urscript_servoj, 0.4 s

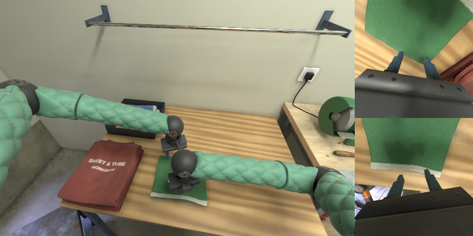R joints 46 34 -78 133 49 -104 77, 454 -24 869, 5 -1 -100, 23 -97 3, 54. L joints 84 31 -110 115 71 -71 -78, 622 16 870, 5 -1 -100, -22 97 -2, 54. Torso joints 766. Base. Head 0 41. Camera 148 0 1533, 75 0 -66, 0 -100 0
servoj([0.7946, 0.5904, -1.3654, 2.3182, 0.8615, -1.8097, 1.3403]) # right
rq_move(129) # right
servoj([1.4607, 0.5342, -1.9190, 2.0099, 1.2361, -1.2372, -1.3584]) # left
rq_move(130) # left
set_torso([0.766])
set_base([0.000, 0.000, 0.0000])
set_head([0.0021, 0.7160])

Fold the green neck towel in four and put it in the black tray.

servoj([0.7921, 0.5475, -1.3548, 2.2589, 0.9035, -1.8020, 1.5996]) # right
servoj([1.4683, 0.4704, -1.9336, 1.9374, 1.3119, -1.2215, -1.6577]) # left
set_base([0.000, 0.000, 0.0001])
set_head([0.0049, 0.7174])
